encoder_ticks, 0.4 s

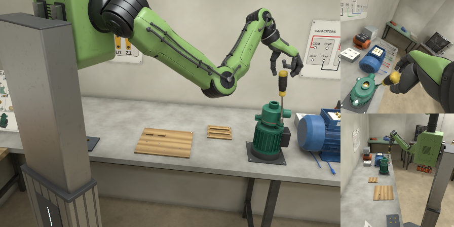R joints 36 36 92 -103 52, 569 -475 402, 9 -4 -99, 41 -91 7, 46, tips 15 17 124, 24 78 125, 6 79 125, -10 40 66. Torso joints 923. Base. Camera -530 -760 767, 72 52 -46, 60 -80 2
2458,2456,3099,877,2641,46,15,17,124,24,78,125,6,79,125,-10,40,66,923,0,0,2048

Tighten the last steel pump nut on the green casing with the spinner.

2439,2451,3079,916,2648,50,15,14,124,24,79,125,6,79,125,-10,40,67,924,0,0,2048
